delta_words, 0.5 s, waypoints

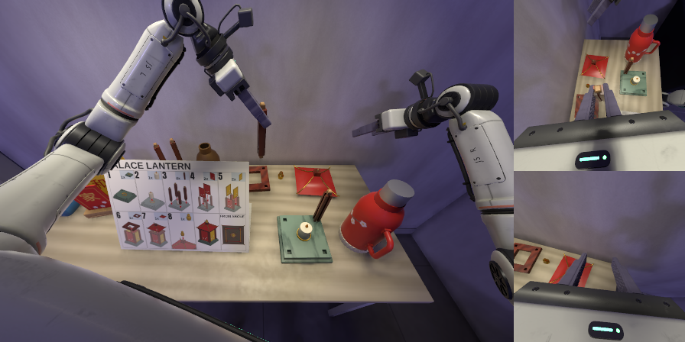R 371 321 505, -9 71 70, 99 0 13, 60. L 19 229 422, 55 82 13, 22 1 -97, 19. Base. Camera 585, 0 71 70, 100 0 0

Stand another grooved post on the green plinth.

R right 0 L right 134 down 21 near 138 cw 6 close 19 B500500500
